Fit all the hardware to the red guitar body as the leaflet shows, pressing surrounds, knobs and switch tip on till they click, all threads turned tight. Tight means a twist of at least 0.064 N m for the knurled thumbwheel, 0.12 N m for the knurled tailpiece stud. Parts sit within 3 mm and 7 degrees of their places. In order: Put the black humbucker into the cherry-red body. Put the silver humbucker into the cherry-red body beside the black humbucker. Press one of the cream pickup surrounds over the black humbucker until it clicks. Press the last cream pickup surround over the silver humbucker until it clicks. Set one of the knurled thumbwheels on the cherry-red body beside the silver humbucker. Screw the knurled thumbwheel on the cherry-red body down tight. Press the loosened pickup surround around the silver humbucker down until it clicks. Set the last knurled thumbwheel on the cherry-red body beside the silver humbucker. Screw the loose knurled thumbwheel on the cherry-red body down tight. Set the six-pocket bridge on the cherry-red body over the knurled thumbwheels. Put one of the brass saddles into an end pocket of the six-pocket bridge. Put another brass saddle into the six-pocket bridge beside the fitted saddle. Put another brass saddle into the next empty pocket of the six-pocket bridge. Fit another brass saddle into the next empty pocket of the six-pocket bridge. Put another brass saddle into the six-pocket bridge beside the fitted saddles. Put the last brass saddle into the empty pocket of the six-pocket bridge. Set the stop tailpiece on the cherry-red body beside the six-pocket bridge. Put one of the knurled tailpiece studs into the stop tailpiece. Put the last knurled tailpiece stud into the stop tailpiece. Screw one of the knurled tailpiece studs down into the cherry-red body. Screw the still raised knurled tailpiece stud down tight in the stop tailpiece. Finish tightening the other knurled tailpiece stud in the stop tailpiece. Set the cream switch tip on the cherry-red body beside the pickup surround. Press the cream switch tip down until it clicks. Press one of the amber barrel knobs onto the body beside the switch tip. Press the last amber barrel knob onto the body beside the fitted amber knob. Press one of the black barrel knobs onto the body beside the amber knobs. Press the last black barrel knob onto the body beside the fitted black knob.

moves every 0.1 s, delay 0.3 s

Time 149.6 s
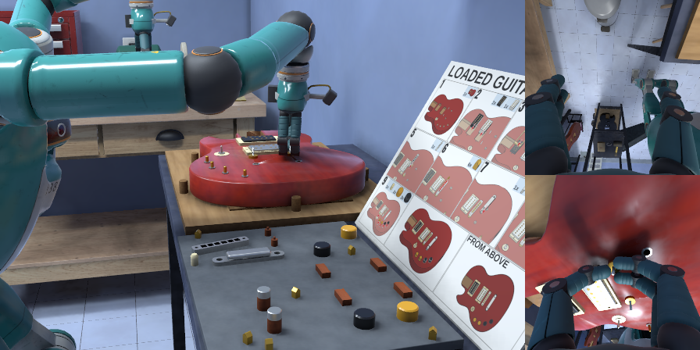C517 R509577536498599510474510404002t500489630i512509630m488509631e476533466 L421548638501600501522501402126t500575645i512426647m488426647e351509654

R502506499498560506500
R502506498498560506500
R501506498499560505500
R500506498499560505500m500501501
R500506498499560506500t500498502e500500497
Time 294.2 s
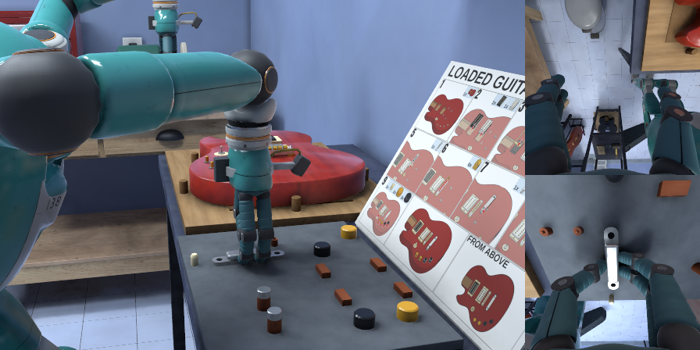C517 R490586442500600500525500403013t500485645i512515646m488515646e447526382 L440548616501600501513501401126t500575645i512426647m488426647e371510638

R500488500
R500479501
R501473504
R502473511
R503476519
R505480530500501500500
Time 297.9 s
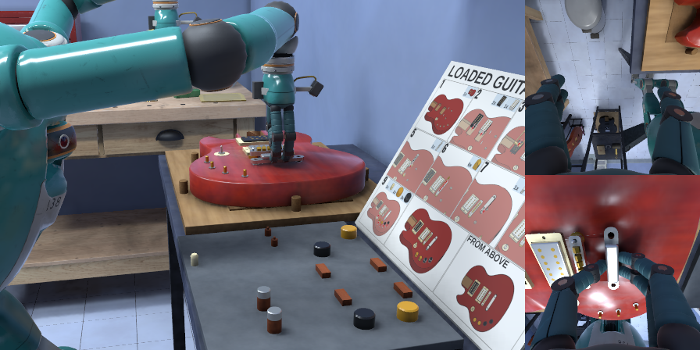C517 R502573522500600500521500402013t500485645i512515646m488515647e478523453 L440548616501600501513501401126t500575645i512426647m488426647e371510638

R500500500
R500501500
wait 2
R500500500
hold
Rt500508497i500493498m500493498
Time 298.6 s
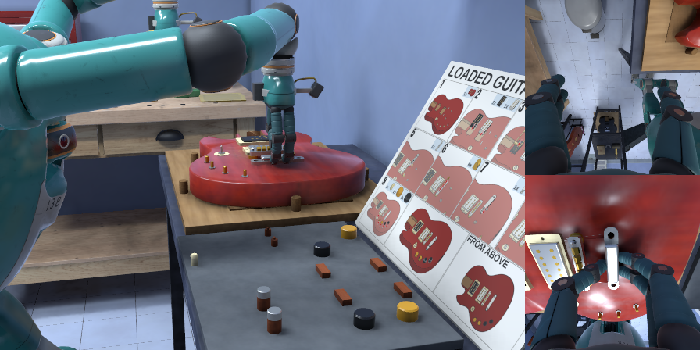C517 R502574522500600500521500402013t500485645i512515646m488515647e478523452 L440548616501600501513501401126t500575645i512426647m488426647e371510638

Rt500503499i500498499m500498499
Rt500499500i500501500m500501500
Rt500498500i500502500m500502500
Rt500497500i500503500m500503500
hold
Rm500502500
Rt500499500
hold
R500498500
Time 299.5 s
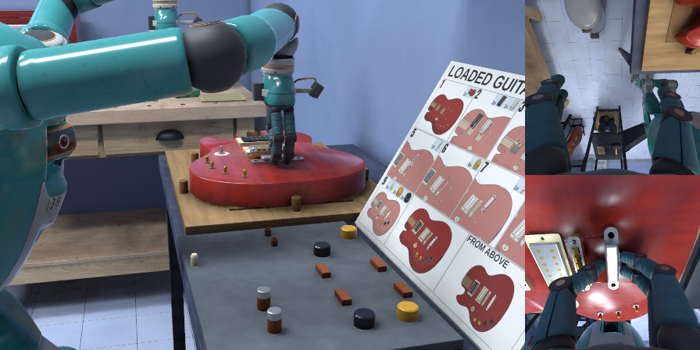C517 R502574522500600500521500402020t500481646i512518647m488518647e478523452 L440548616501600501513501401126t500575645i512426647m488426647e371510638

R500496500
R500494500
R500493500
R500493500
R500494500
hold
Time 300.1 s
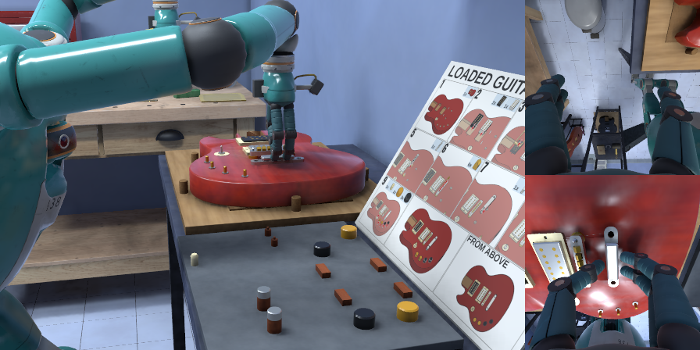C517 R502572522500600500521500402022t500480646i512519647m488519647e478522453 L440548616501600501513501401126t500575645i512426647m488426647e371510638

hold
hold
R500496499t500503499i500498499m500497499
R499491496500501500500t500507497i500495498m500494498
R499490487500504500500t500503499i500498499m500497499
R499492476500508500500t500505498i500496499m500496499
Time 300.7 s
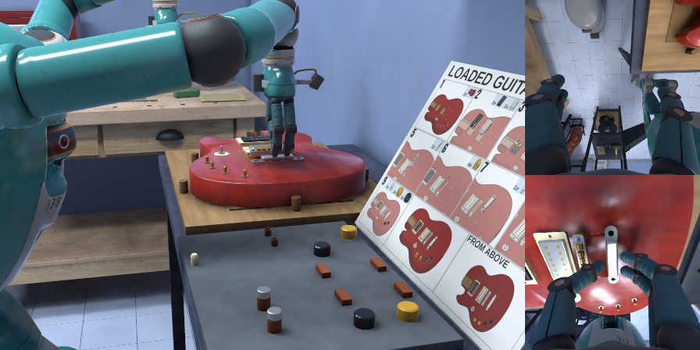C517 R502570522500600500521500402022t500480646i512519647m488519647e478521453 L440548616501600501513501401126t500575645i512426647m488426647e371510638

R498493465500511500500t500497501i500501501m500502501
R497494457500514500500
R497496452500518500500
R497498449500520500500
R497500448500520501500
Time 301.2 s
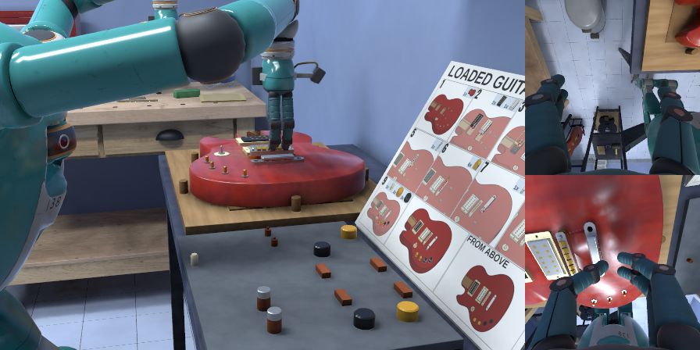C517 R501565512500600500510500401012t500485644i512515645m488514646e478519443 L440549616501600501513501401126t500575645i512426647m488426647e371510638

R497502449499521501500
R497502451499521500500
R497502452500521500500e480497460
R497503452500522500500e477495461
R497504452500522501500
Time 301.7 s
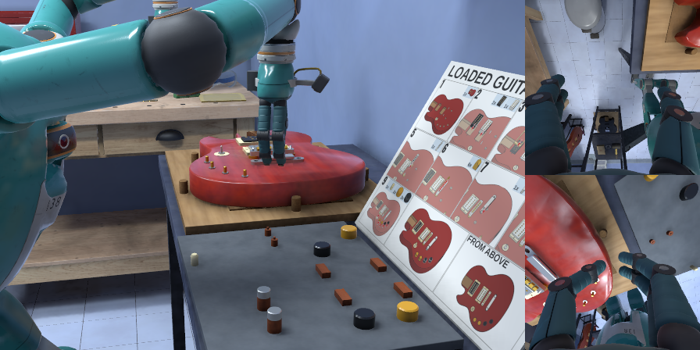C517 R500565485500600500474500404017t500482645i512516646m488517646e472518417 L440548616501600501513500401126t500575645i512426647m488426647e371510638

R497505452500521501500
R497506452500521500500
R497506451499521500500
R497507450499521500500
R497507450500521500500
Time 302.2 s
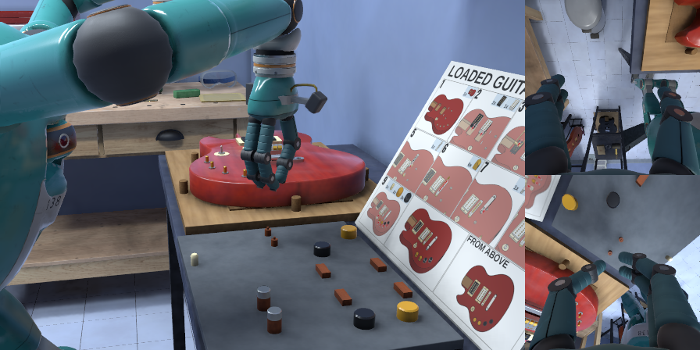C517 R498566459500600501437500422017t500482645i512516646m488517647e460517396 L440548616501600501513501401126t500575645i512426647m488426647e371509638

R496507449500521500500
R496507449499519500500
R497508451499517500500
R497509457500514500500
R497510465500511500500
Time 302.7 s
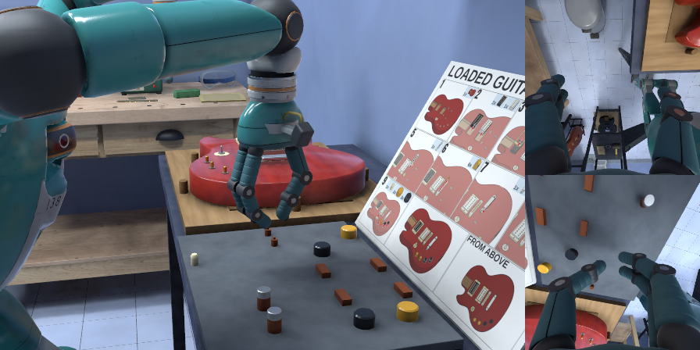C517 R497570431500600500412500453017t500482645i512516646m488517647e443517380 L440548616501600501513501401126t500575645i512426647m488426647e371509638

R498511477500507500500
R500511488500504500500
R500509496
R500506499
R500503500
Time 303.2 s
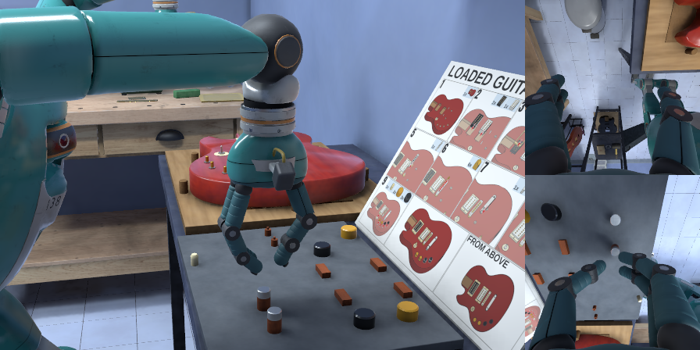C517 R495575410500600500403500475017t500482645i512516646m488517647e431516374 L440548616501600501513501401126t500575645i512426647m488426647e371509638

hold
R500500500
hold
R500500500
R499505500
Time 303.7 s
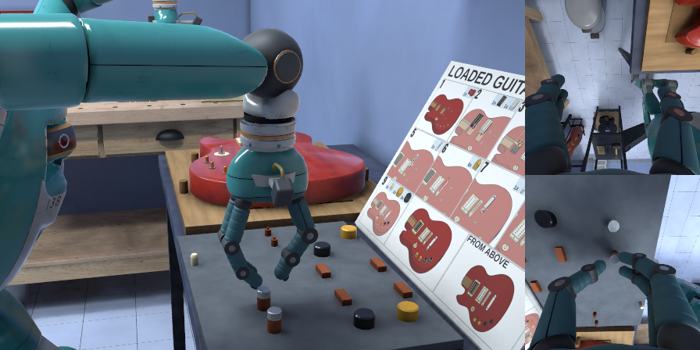C517 R496578409500600500403500477017t500482645i512516646m488517647e431517374 L440548616501600501513501401126t500575645i512426647m488426647e371509638

R499510500
R499511500
R500509500
R500506500
R500503500
R500502501
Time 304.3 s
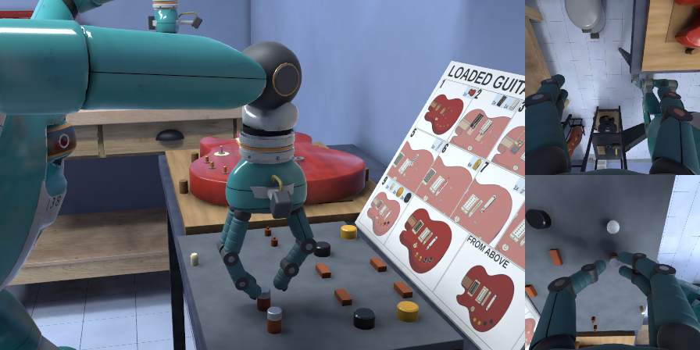C517 R495582409500600500403500477017t500482645i512516646m488517647e431517374 L440548616501600501513501401126t500575645i512426647m488426647e371509638

hold
R500501500
hold
hold
hold
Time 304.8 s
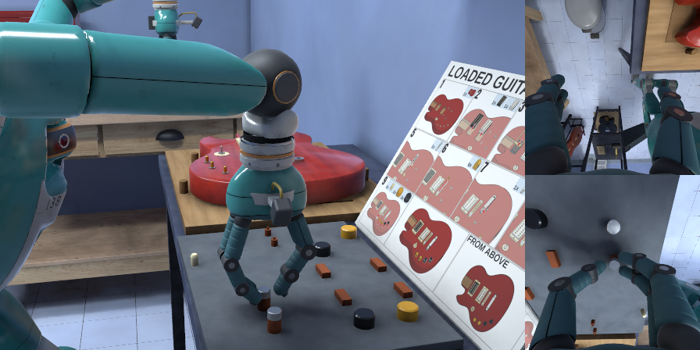C517 R495583409500600500403500477017t500482645i512516646m488517647e431517374 L440548616501600501513501401126t500575645i512426647m488426647e371509638

Rt500503500i500496500m500495500
hold
Rt500503501i500496500m500495500
Rt500503501i500496500m500495500
Rt500504500i500496500m500495500
Rt500505500i500495500m500499500
Rt500503499i500499499m500498499
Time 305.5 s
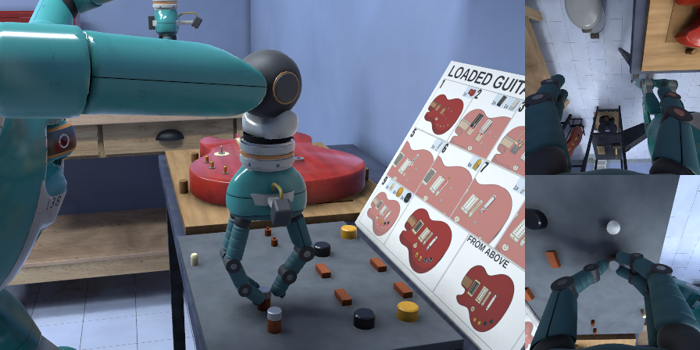C517 R495583409500600500403500477010t500485645i512513646m488512647e431517374 L440548616501600501513501401126t500575645i512426647m488426647e371509638

Rt500506497i500497498m500495497
Rt500507496i500495497m500493497
Rt500505497i500495498m500495498
Rt500506498
Rm500495498
hold
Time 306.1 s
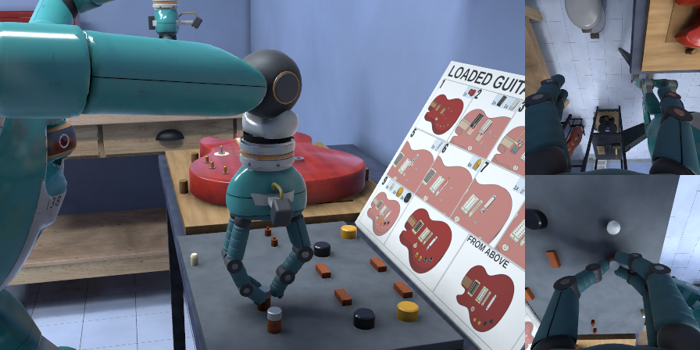C517 R495583409500600500403500477006t500487645i512511646m488510646e431517374 L440548616501600501513501401126t500575645i512426647m488426647e371509638

Ri500495498
hold
R500497500t500507497i500494498m500494498
R500492500
R500484501
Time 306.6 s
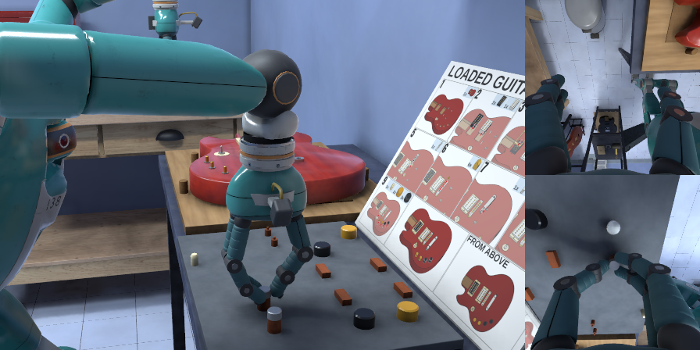C517 R495583409500600500403500477006t500487645i512511646m488510646e431517374 L440548616501600501513501401126t500575645i512426647m488426647e371509638

R500477502
R500475508499502500500
R500478517499504500500
R500482528500507500500t500508497i500494498e514496508
R500486538500510500500
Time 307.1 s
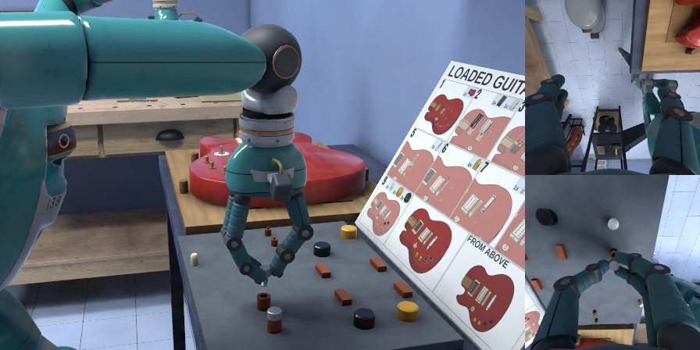C517 R495576410500600500403500477006t500488645i512511646m488510646e430516374 L440548616501600501513501401126t500575645i512426647m488426647e371509638

R500487546500512500500i500493498m500493498
R499489550500514500500
R499488552500515500500
R499489552500516500500
R499489551500517500500e530495527
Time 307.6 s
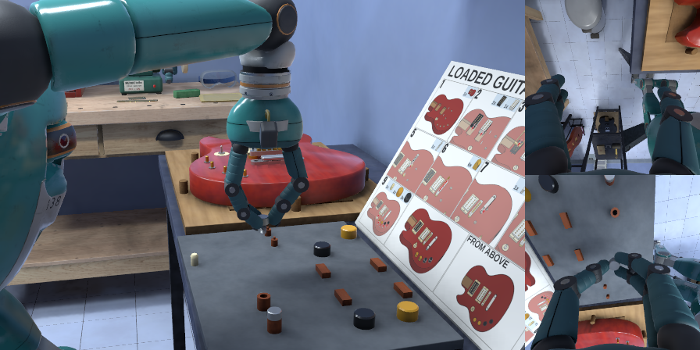C517 R495567429500600500400500494005t500488645i512511646m488510647e439515378 L440548616501600501513501401126t500575645i512426647m488426647e371509638

R499490552500518500500
R499491552500518500500
R500492552501518500500
R500493552501518499500
R499494552500518499500
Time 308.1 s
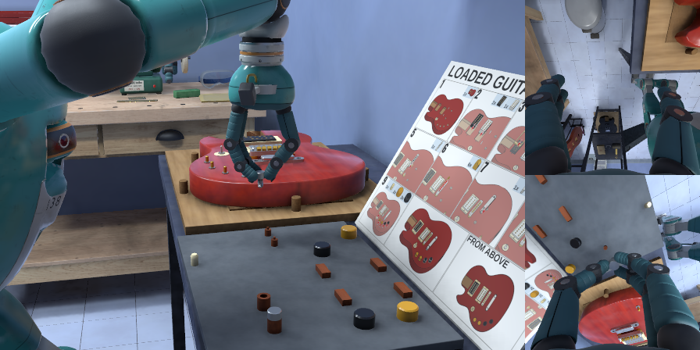C517 R494561457500600499403500525005t500488645i512510647m488509647e456514392 L440548616501600501513501401126t500575645i512426647m488426647e371509638

R499495552500518499500e519491541
R499496552500517499500
R499498552500517500500
R499500552500516500500
R499503550501515499500
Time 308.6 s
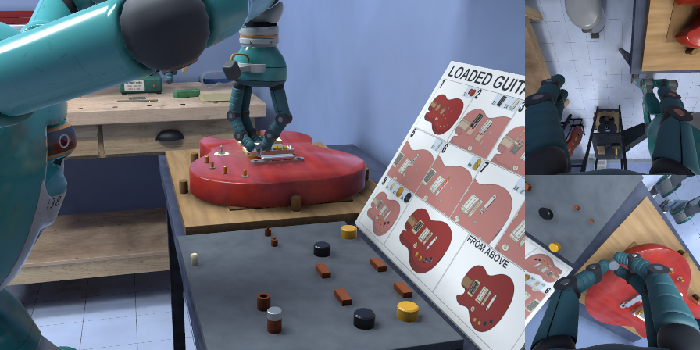C517 R493558486500600500417500556005t500488645i512510647m488509647e469511414 L440549616501600501513501401126t500575645i512426647m488426647e371509638

R499506547501513499500
R499510539500510499500
R499515529500507499500
R499517518501504500500
R500517508
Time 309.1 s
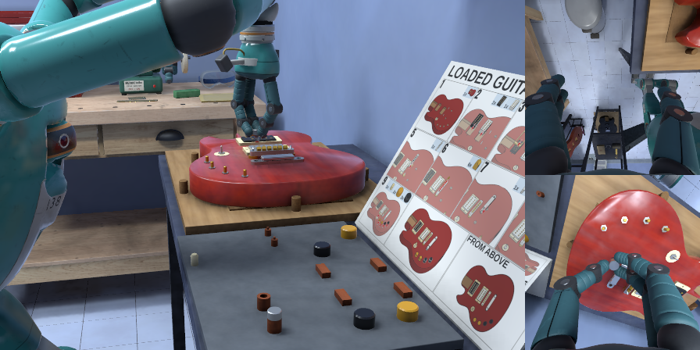C517 R492559513500600500435500576005t500488645i512510647m488509647e475510439 L440548616501600501513501401126t500575645i512426647m488426647e371509638

R500513502
R500509500
R500505500
hold
hold
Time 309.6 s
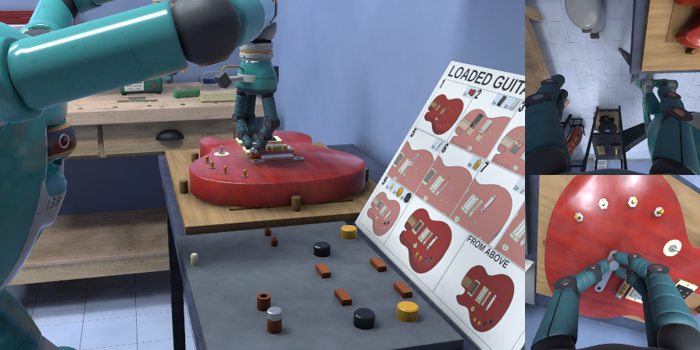C517 R492567520500600500439500579005t500488645i512510647m488509647e476513448 L440548616501600501513501401126t500575645i512426647m488426647e371509638

hold
R500500500502500500500
R499501500504500500500
R500502499503500500500
R500503499502500500500
hold
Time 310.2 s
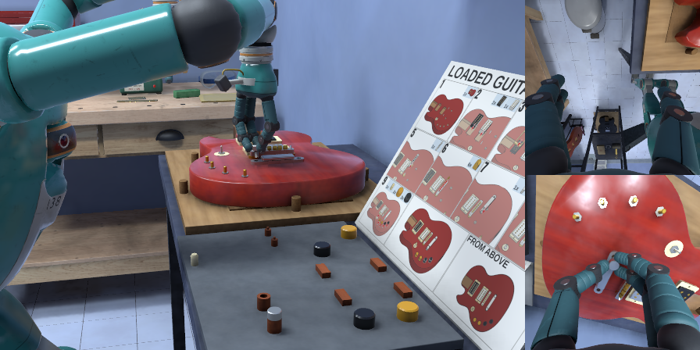C517 R492568520500600501439499579005t500488645i512510647m488509647e477514447 L440548616501600501513501401126t500575645i512426647m488426647e371509638

R500501500
hold
hold
R500501500
hold
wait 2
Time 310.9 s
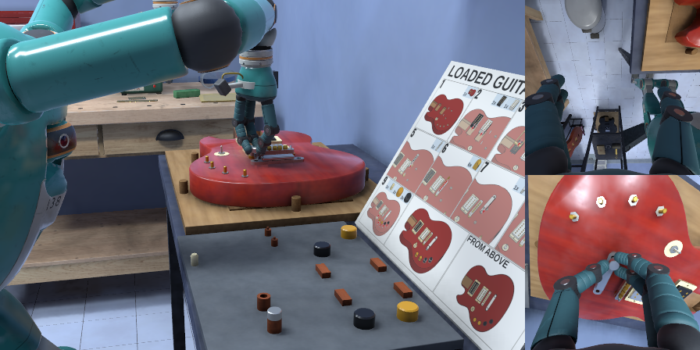C517 R492569520500600505439496579005t500488645i512510647m488509647e477515445 L440548616501600501513501401126t500575645i512426647m488426647e371509638

hold
R499503501
R499506501
R500508500
R500506500
R500504500
hold
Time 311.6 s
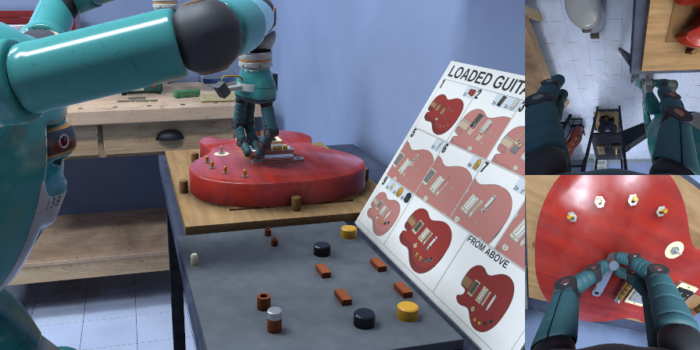C517 R492571520500600505439496579005t500488645i512510647m488509647e477516445 L440548616501600501513501401126t500575645i512426647m488426647e371509638

hold
hold
Rt500506498i500496498m500495498
Rt500502499i500499499m500498499
Rt500499500i500501500m500501500
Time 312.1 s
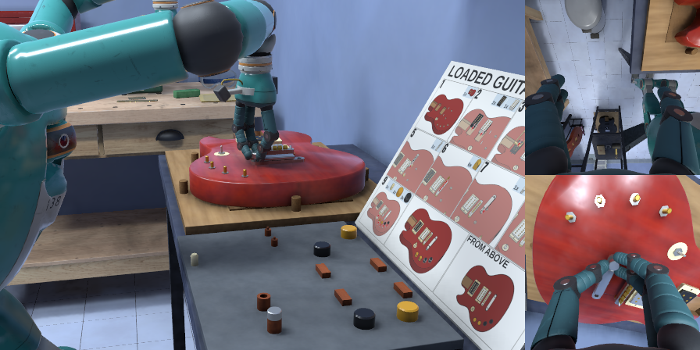C517 R492572520500600505439496579005t500488645i512509646m488509647e477517445 L440548616501600501513501401126t500575645i512426647m488426647e371509638

Rt500498500i500502500m500502500
Rt500497500i500503500m500503500
Rt500496500i500505500m500504500
Rt500495500i500506500m500506500
Rt500495500i500504500
R500499500t500499500m500503500
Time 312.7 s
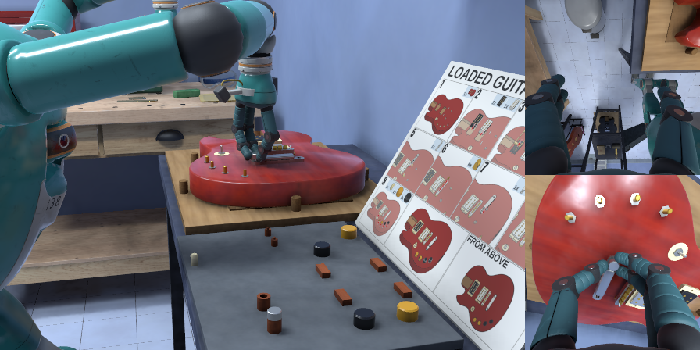C517 R492572520500600505439496579010t500485645i512511646m488512647e477517445 L440548616501600501513501401126t500575645i512426647m488426647e371510638

R500493498t500501500
R500486495500499500500
R501484485500496500500m500499499
R502486473500492500500
R502489461499488500500
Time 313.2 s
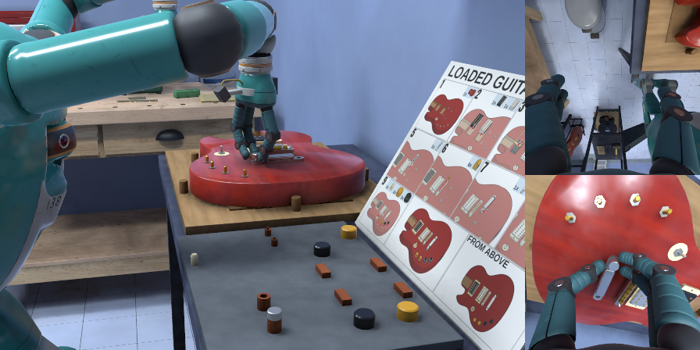C517 R492571519500600505439496579019t500481645i512517646m488518647e477516444 L440548616501600501513501401126t500575645i512426647m488426647e371510638

R502493452499485500500e492496459
R502496448499482501500e489498455
R503499446499481501500
R503501446499480501500
R502501446500479500500
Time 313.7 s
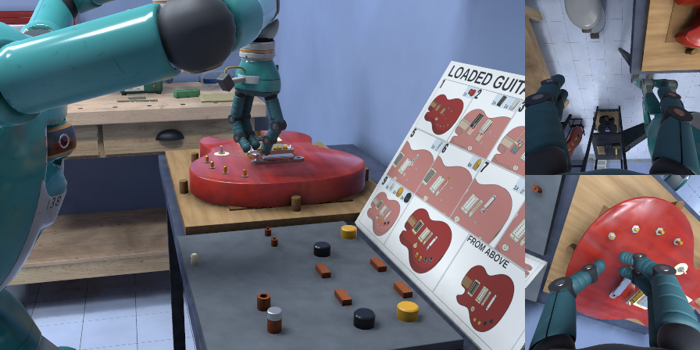C517 R493565503500600504426497567018t500482645i512517646m488516646e475514429 L440548616501600501513501401126t500575645i512426647m488426647e371509638

R502502447500478500500
R502503447499477500500
R502504448499477500500
R503504448499478500500
R503505447499478500500
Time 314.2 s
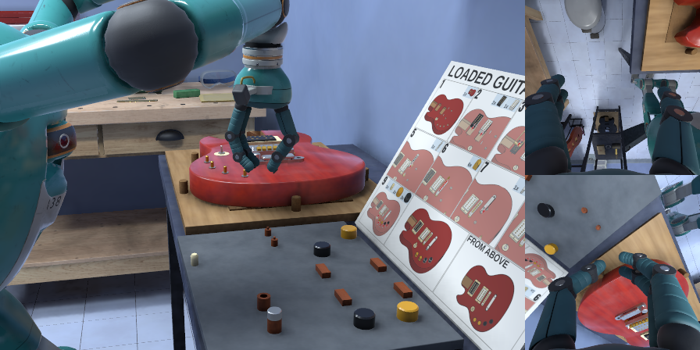C517 R494565474499600503406498535018t500482645i512517646m488516646e465516405 L440548616501600501513500401126t500575645i512426647m488426647e371510638

R502506447499478500500e470497472
R502506447499478500500
R502506447500478500500
R503507447500478500500
R502507447499479500500
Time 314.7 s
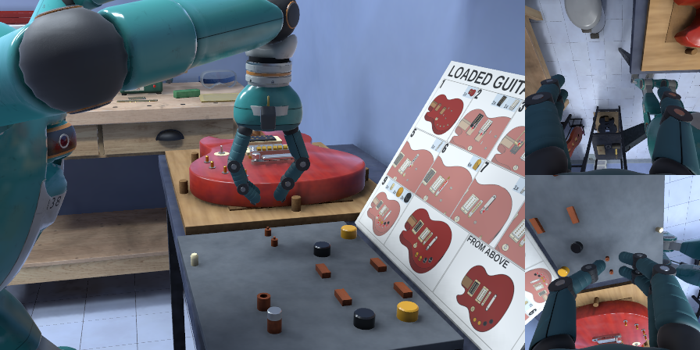C517 R496567445499600501400499494018t500482645i512517646m488516646e451517387 L440548616501600501513501401126t500575645i512426647m488426647e371509638

R502507447499481500500
R502507448500482499500
R502508454500485499500
R501510462500488500500
R501511475500492500500
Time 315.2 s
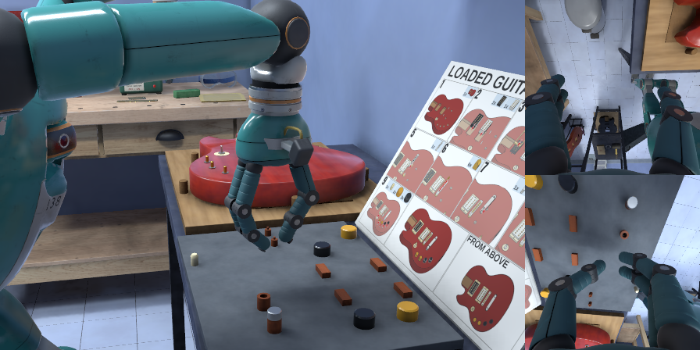C517 R497571416499600500410499456018t500482645i512517646m488516646e436516376 L440548616501600501513501401126t500575645i512426647m488426647e371509638

R500511486500496500500
R500509494499498500500
R500506498
R500503500
hold
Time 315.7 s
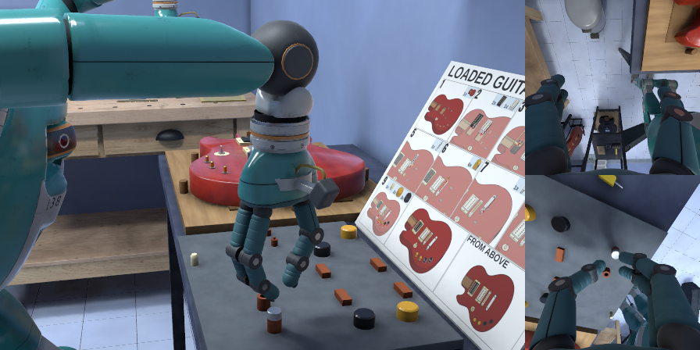C517 R498576398500600501420500440018t500482645i512517646m488516646e429516373 L440548616501600501513501401126t500575645i512426647m488426647e371509638

hold
R500506501
R500511501
R500511500
R500508500
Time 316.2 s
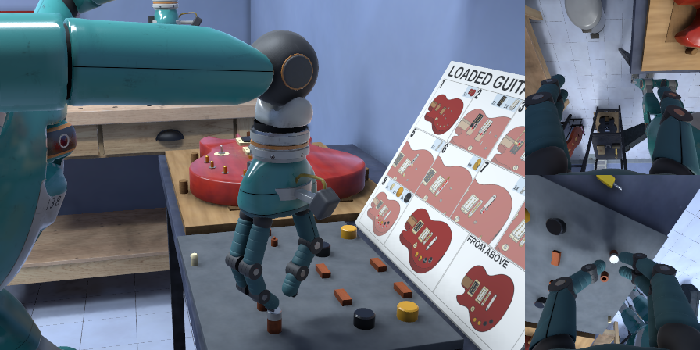C517 R498578397500600500421500439018t500482645i512517646m488516646e429516373 L440548616501600501513501401126t500575645i512426647m488426647e371509638

R500506500
R500504500
R500503500
hold
hold
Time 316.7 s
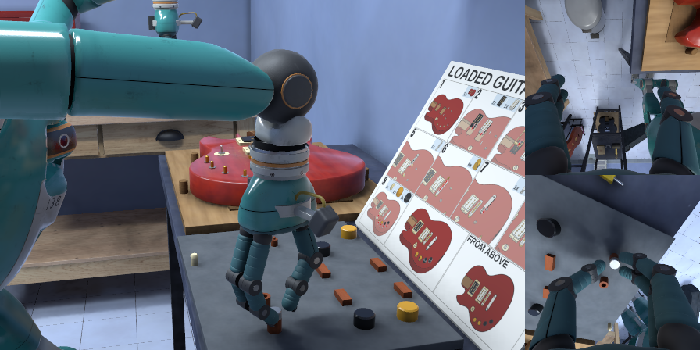C517 R498583397500600500420500439018t500482645i512517646m488516646e429517373 L440548616501600501513501401126t500575645i512426647m488426647e371509638

hold
Rt500505500i500496500m500496500
hold
Rt500505500i500496500
Rt500505500i500496500m500496500
Rt500505500i500496500
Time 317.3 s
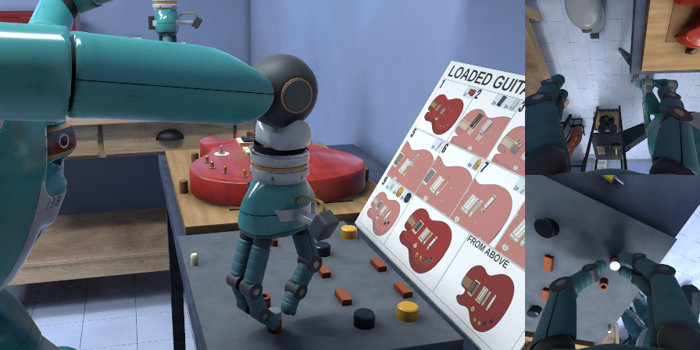C517 R498583398500600500421500439014t500484645i512515646m488515646e429517373 L440548616501600501513501401126t500575645i512426647m488426647e371509638

Rt500501500i500501500m500501500
Rt500503498i500498499m500498499
R500501500t500506497i500495498m500495498
Rt500508496i500493497m500493497
hold
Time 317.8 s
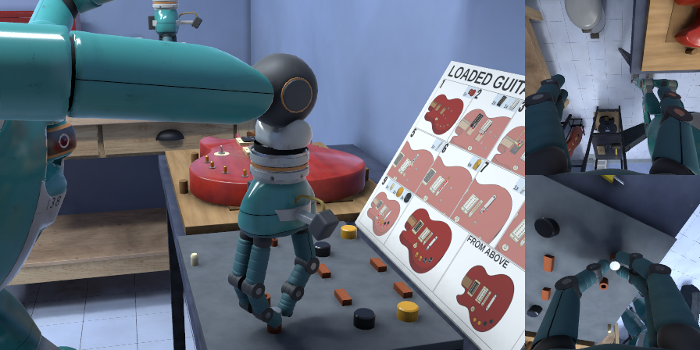C517 R498583398500600500421500439008t500488646i512513647m488513647e429517373 L440548616501600501513501401126t500575645i512426647m488426647e371509638

Ri500494498m500494498
hold
hold
R500494500
R500488500
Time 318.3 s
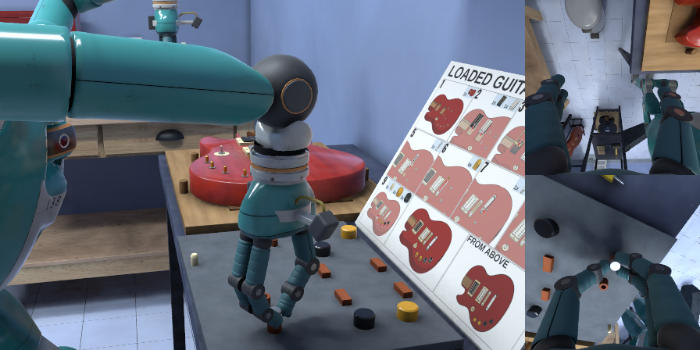C517 R498584398500600500420500439006t500489645i512511646m488512646e429517373 L440548616501600501513501401126t500575645i512426647m488426647e371509638

R500481501
R501476504500499500500
R502476513500496500500
R503481524500494500500
R505485535500490500500
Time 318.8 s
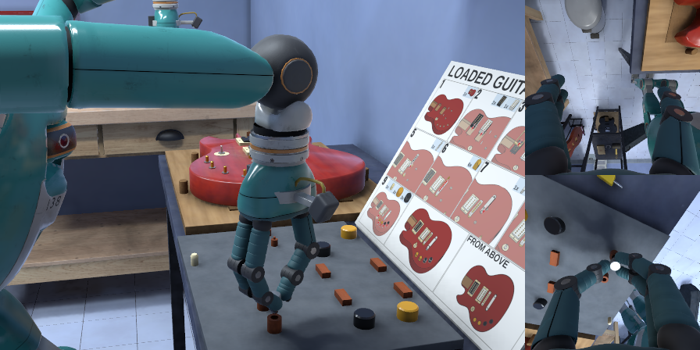C517 R498577398500600500421500439006t500489645i512511646m488512646e429517373 L440548616501600501513501401126t500575645i512426647m488426647e371509638

R505488543500487500500e521499511
R506489549501485500500
R506489551501483500500
R506491551500482500500
R506491550500482500500
